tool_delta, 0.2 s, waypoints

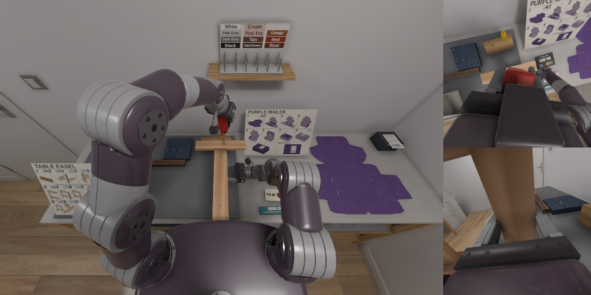R -3 785 426, -100 0 0, 0 0 100, 70. L 15 470 508, 20 86 47, 92 0 -39, 46. Base. Head -1 53. Camera 922, 0 80 60, 100 0 0

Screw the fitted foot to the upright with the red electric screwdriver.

R500500500500500500490 L494501509499498501490 B500500500
